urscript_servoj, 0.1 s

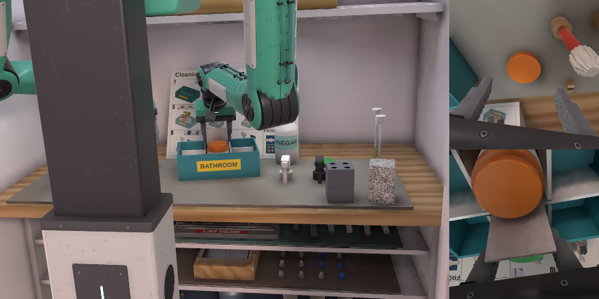R joints 14 0 -28 82 -2 -70 18, 599 -46 903, 42 8 -91, -20 98 0, 59. L joints 27 25 -48 84 32 -75 21, 587 173 900, 20 -7 -98, 32 95 0, 80. Torso joints 908. Base. Camera -858 -316 1287, 95 16 -28, 15 -99 -5
servoj([0.2387, -0.0082, -0.4955, 1.4353, -0.0302, -1.2292, 0.3139]) # right
rq_move(119) # right
servoj([0.4675, 0.4429, -0.8379, 1.4688, 0.5562, -1.3022, 0.3608]) # left
rq_move(69) # left
set_torso([0.908])
set_base([0.000, 0.000, 0.0000])

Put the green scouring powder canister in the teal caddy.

servoj([0.2394, -0.0082, -0.4954, 1.4331, -0.0287, -1.2299, 0.3130]) # right
rq_move(142) # right
servoj([0.4676, 0.4341, -0.8408, 1.4449, 0.5526, -1.2858, 0.3543]) # left
set_base([0.000, 0.000, 0.0001])
